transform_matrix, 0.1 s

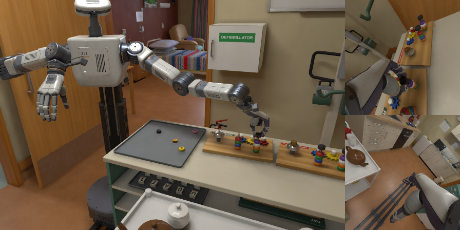R 625 21 298, 0 0 -100, 100 0 0, 96, tips 15 -12 123, 21 106 124, 4 106 125, -13 107 122, -28 104 102. L 453 820 117, 0 0 -100, 28 -96 0, 20, tips 15 -29 124, 23 -64 125, 6 -65 126, -10 -40 63, -21 -39 57. Base. Camera 1474 485 640, -92 -5 -39, -4 100 -2
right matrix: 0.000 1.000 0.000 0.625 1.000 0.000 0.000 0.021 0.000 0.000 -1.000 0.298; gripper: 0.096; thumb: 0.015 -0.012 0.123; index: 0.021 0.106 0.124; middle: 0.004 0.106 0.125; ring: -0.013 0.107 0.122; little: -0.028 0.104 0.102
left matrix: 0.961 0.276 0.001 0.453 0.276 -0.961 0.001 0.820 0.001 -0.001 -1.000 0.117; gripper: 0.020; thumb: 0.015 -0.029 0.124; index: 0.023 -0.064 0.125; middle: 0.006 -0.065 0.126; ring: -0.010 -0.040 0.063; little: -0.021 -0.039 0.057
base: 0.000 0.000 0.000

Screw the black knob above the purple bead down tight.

right matrix: 0.000 1.000 0.000 0.624 1.000 0.000 0.000 0.021 0.000 0.000 -1.000 0.298
left matrix: 0.971 0.239 0.001 0.453 0.239 -0.971 0.001 0.821 0.001 -0.001 -1.000 0.117; gripper: 0.006; thumb: 0.015 -0.036 0.123; index: 0.023 -0.061 0.125; middle: 0.006 -0.058 0.124; ring: -0.010 -0.040 0.061; little: -0.020 -0.039 0.055
